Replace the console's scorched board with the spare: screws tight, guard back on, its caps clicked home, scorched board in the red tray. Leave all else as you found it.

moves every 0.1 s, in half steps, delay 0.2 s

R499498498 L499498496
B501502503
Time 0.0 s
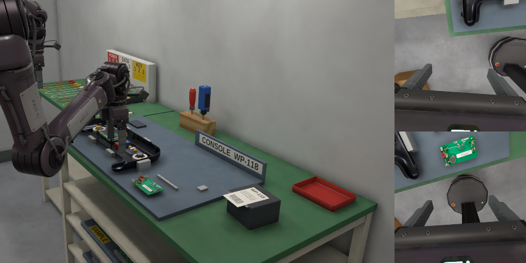C520 R446619543500600500545500411110e419593462 L342607668500600500545500411110e321497606

B505506511
B509511522
R499500502 B514517533
B518523543
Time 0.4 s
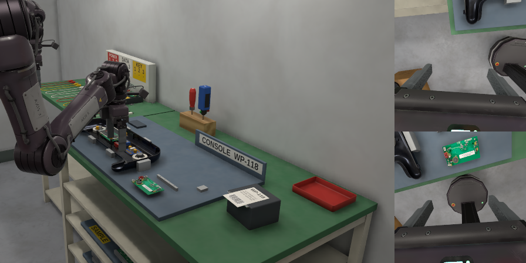C520 R445619547500600500547500412110e420593464 L338606669500600500547500412110e320497607

B521529552
B524533560
B526536566
B527538571
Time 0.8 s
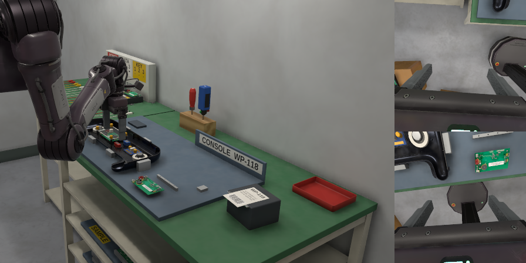C520 R438619571500600500560500420110e424593483 L315607677500600500560500420110e307498612

B528540574
B529541576
B530541576
B529540575
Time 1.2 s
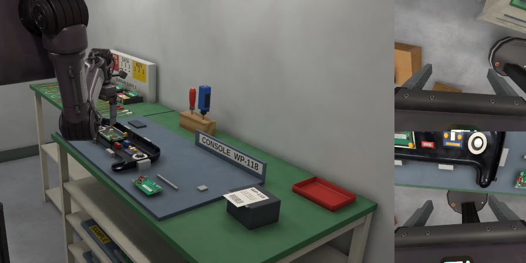C520 R420619606500600500576500435110e426593515 L276607681500600500576500435110e284497616

B528539571
B526536566
B524533561
B521529554
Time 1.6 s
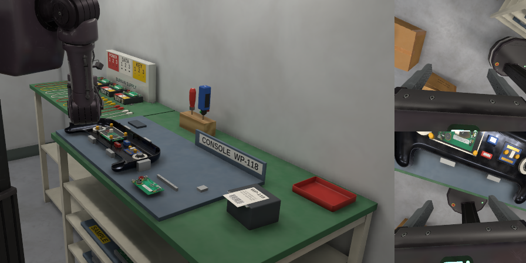C520 R394619636500600500589500454110e421593550 L237607677500600499589500454110e259497614

B518524545
B514518535
B510512524
B506507514
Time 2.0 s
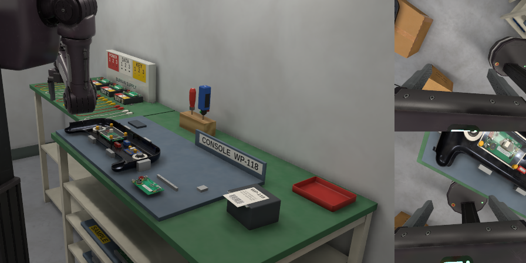C520 R372619653500600500595499469110e412593573 L210607668500600500595499469110e241497610

hold
hold
hold
hold
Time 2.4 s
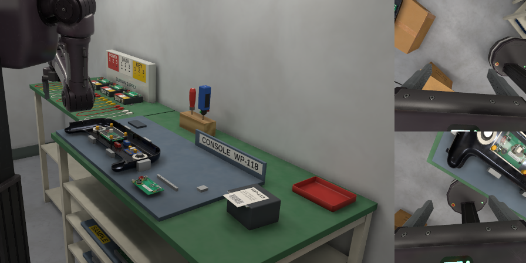C520 R367619656500600500596500472110e409593580 L205607666500600500596500472110e236497608

hold
hold
hold
hold
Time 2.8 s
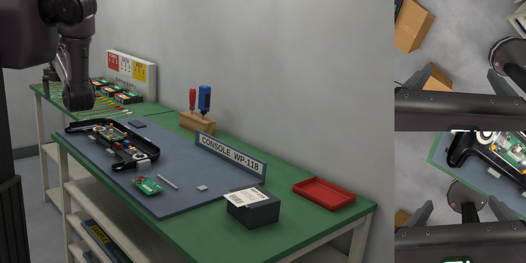C520 R367619656500600500596500472110e409593580 L205607666500600500596500472110e236497608

hold
R502498497 E496500
E478499
E450497
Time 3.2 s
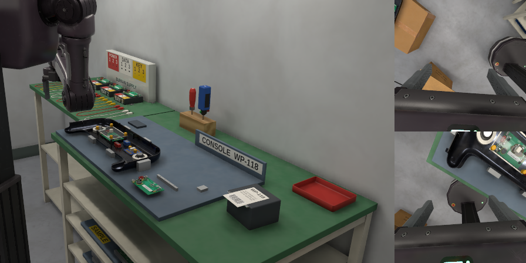C520 R367619656500600500596500472110e409593580 L205607666500600500596500472110e236497608

E418495
E388494
E366493
E353492
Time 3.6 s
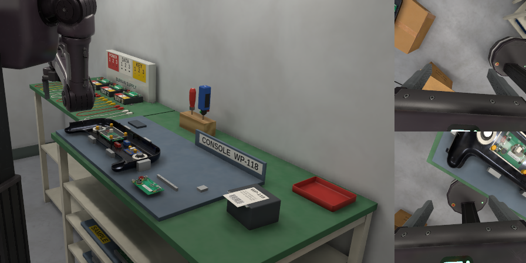C520 R367619656500600500596500472110e408593580 L205607666500600500596500472110e236497608

E351492
E360492
E379493
E406495
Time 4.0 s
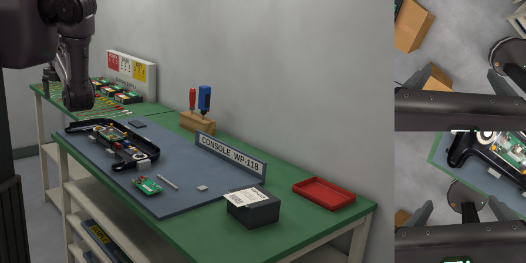C520 R367619656500600500596500472110e408593580 L205607666500600500596500472110e236497608

E440497
hold
hold
hold
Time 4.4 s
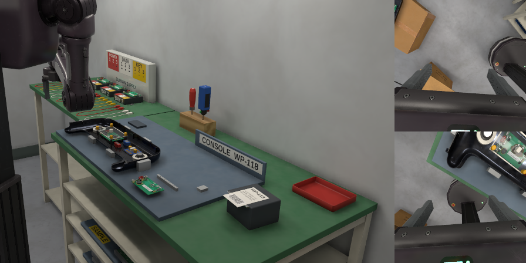C520 R367619656500600500596500472110e408593580 L205607666500600500596500472110e236497608

hold
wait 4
R506498503504498499500
R514498512510496496500
R519496521513496494500
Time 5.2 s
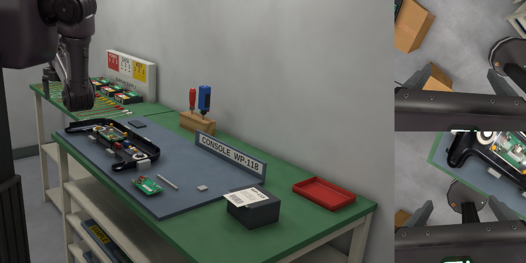C520 R367619656500600500596500472110e408593580 L205607666500600500596500472110e236497608

R526496528519494491500
R531492534523490490500
R536488540526488487500
R539486546530486486500
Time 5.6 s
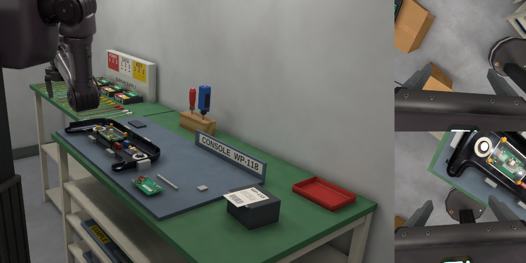C520 R371618661505599510597498475110e414593582 L205607666500600500596500472110e236497608

R540482550532482484500
R542476551533478483500
R543472550535474482500
R544470549535472482500
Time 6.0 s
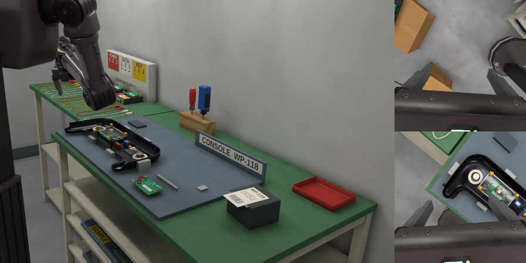C520 R379615672513594533599491485110e427591586 L205607666500600500596500472110e236497608

R545470543533470483500
R545470535529468482500
R546472526526466481500e589442511
R549476518522464483500e590432507
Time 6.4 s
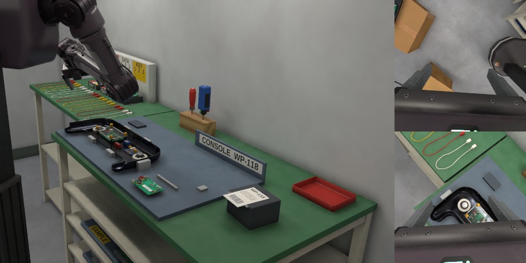C520 R389609683516579559598479503110e445584589 L205607666500600500596500472110e236497608

R552482507516464482500e585428495
R555488495511466482500e579426485
R560494483505468485500e572422478
R566498472499470487500e565420468
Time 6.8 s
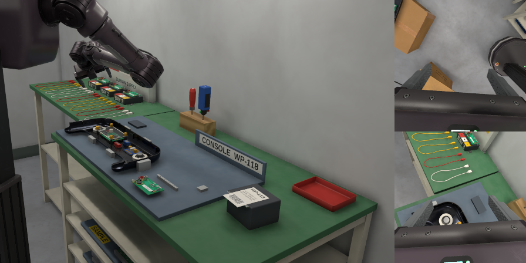C520 R399604688508566575590463524110e466569590 L205607666500600500596500472110e236497608

R573502461494472487500e557418459
R576504450489478491500e549418453
R576506441486482494500e541420447
R575506431483486496500e531426439
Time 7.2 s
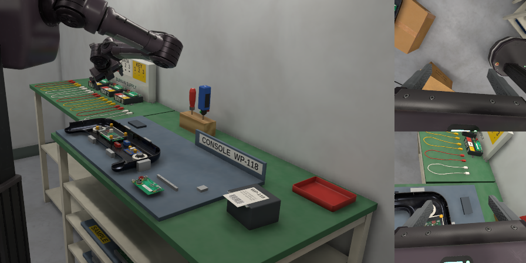C520 R414604682497566575577453544110e481550582 L205607666500600500596500472110e236497608

R573504425479490500500e523434436
R567502420479494503500e513442431
R559500416478496506500e508448428
R551500416478500509500e502460428
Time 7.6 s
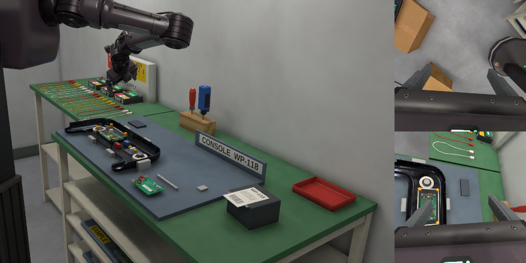C520 R430605668491575566570458558110e489533568 L205607666500600500596500472110e236498608

R542498418481502512500e495466432
R531496421482504513500e489470434
R520494427484506515500e486478440
R513492434487506515500e484488444 Le499504499
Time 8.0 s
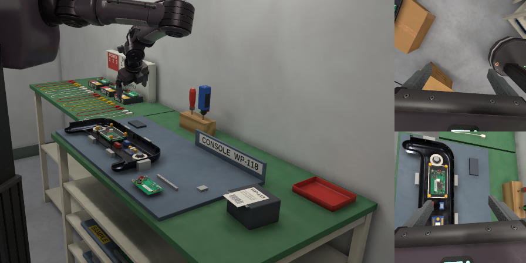C520 R442605649485584553572472564110e489523550 L205607666500600500596500472110e236498608

R506492441488504514500e484492450
R501492448489504515500e484494458
R498494453491506514500e485498465
R497494467494504511500e489500473
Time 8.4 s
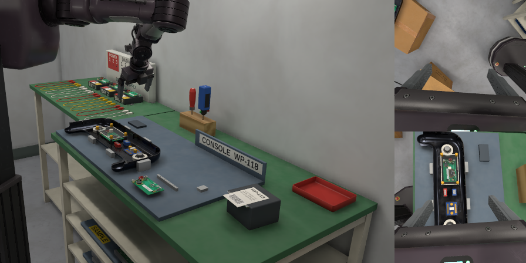C520 R445603635478587545577487563110e485519537 L205607666500600500596500472110e236498608

R497496473495502510500e490500480
R498496480495502507500e495500486
R499498487e497504494
Re499500501
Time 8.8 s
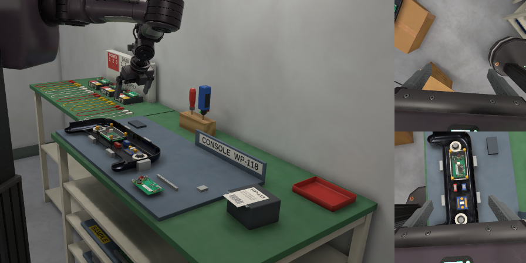C520 R444602627471587541579498561110e482519530 L205607666500600500596500472110e236498608

hold
hold
hold
R500498497
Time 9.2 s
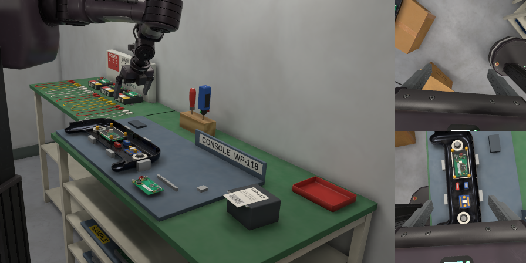C520 R443602626470587540580500560110e481519529 L205607666500600500596500472110e236498608

hold
L506500500
L515506508502500496500
L532512517503502492500
L547518528506504489500
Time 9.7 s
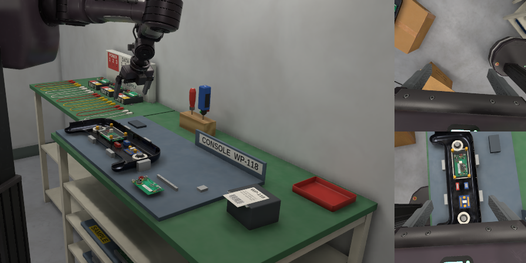C520 R443602626470587540580500560110e481519529 L205607666500600500596500472110e236498608

L568524538508504485500
L587526548508506479500
L605526556510506475500
L623524564511508471500
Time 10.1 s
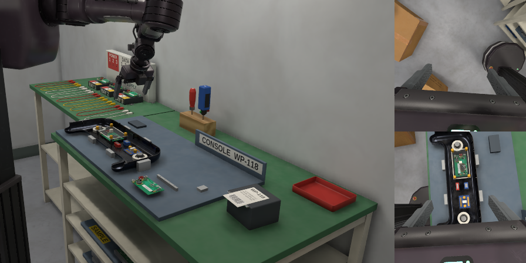C520 R443602626470587540580500560110e481519529 L216611672509600503595492470110e235502610

L641518569514510465500
L658510572514510462500
L678496573515510460500
L692482571515512457500
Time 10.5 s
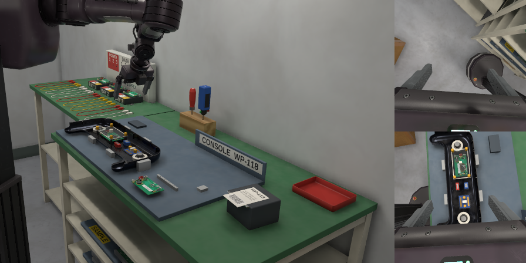C520 R443602626470587540580500560110e481519529 L243617687532594510589474463110e235512615

L691474558512514457500
L675484535505516463500
L658504510497518473500e533564551
L652514497494520478500e543560559
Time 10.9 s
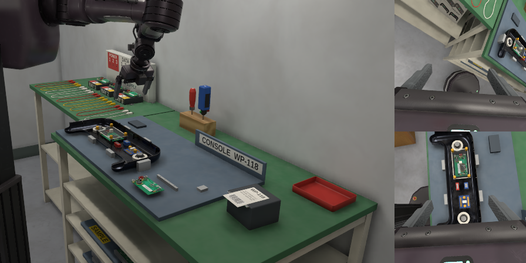C520 R443602626470587540580500560110e481519529 L284615703561578514573452451110e237526623

L656510490494524481500e552558560
L661506481496528484500e561550567
L661498475503536489500e570540568
L662494466510542493500e580530573
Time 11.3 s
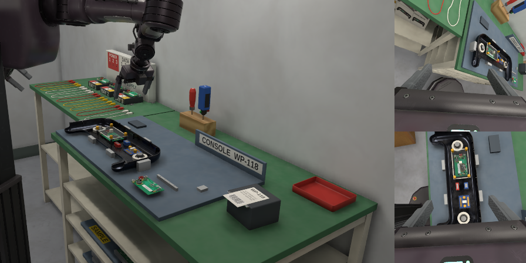C520 R443602626470587540580500560110e481519528 L319616704576565500554438443110e246540635

L659490458514546498500e589520571
L649484453517550501500e597508568
L641478447521550502500e599496564
L627476444522550504500e602484558
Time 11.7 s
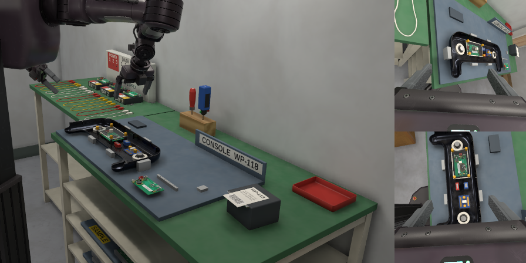C520 R444602626470587540580500560110e481519528 L356616697576562480530439426110e263547650

L613474443525552507500e607472552
L599476445528552507500e608464545
L585478447529550508500e605456535
L570478449532548511500
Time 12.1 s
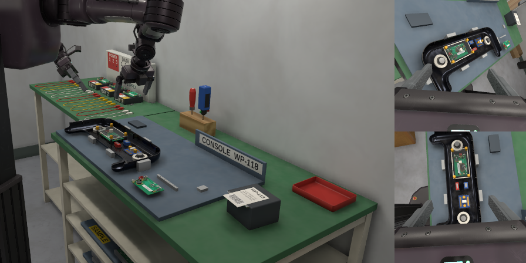C520 R444602626470587540580500560110e481519528 L385611685562569463498454411110e286543664

L557480456532546514500
L544484462532544514500
L535484470532542514500e588442498
L528484477532540514500
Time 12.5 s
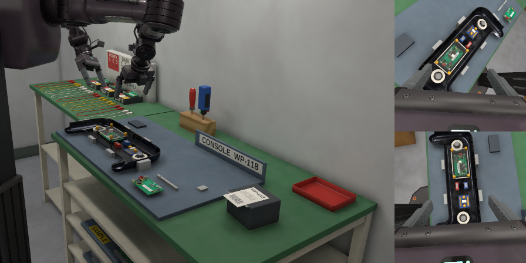C520 R444602626470587540580500560110e481519528 L402607674540583461466474409110e308533669

L522484483529536514500
L516486488529532514500
L510486493528530513500
L507486496525526512500e559458476
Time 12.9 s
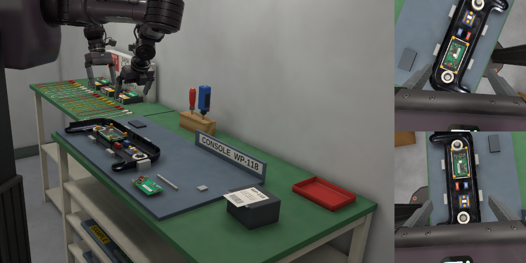C520 R444602626470587540580500560110e481519528 L410604669520594473441490420110e325522668

L506488500522522512500
L504488502519518509500
L501490501515514508500
L500490500511512506500
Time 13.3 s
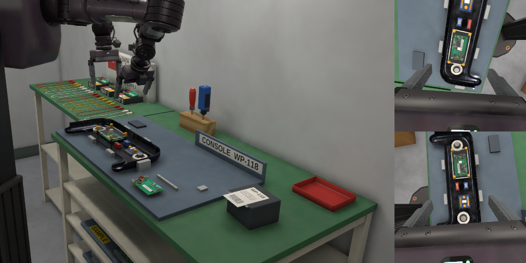C520 R444602626470587540580500560110e481518529 L412601669506599490426498432110e337513664

L497494500510508505500
L497496500506504503500
L497496500
hold
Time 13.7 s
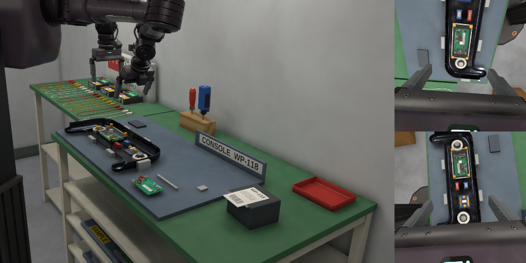C520 R444602626470587540580500560110e481519529 L413599670500600499420500439110e342510661

hold
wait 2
L496498496
L495498494
hold
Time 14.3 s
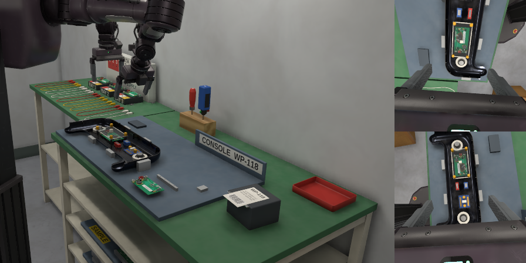C520 R444602626470587540580500560110e481518529 L413599670500600500420500440110e342509661

hold
L496498498
R499502499e501510501 L496502498e504500496
R499512499e501520501 L496512498e504510496
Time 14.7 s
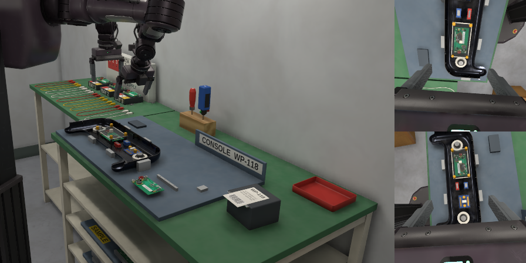C520 R444602626470587540580500560110e481518529 L413599669500600500420500440110e342509661

R496524498e501528501 L497526497e506528497
R496536498e501534504 L496536498e506538497
R499546499e503540506 L496546498e506546497
R499552499e503544506 L496552498e506550497
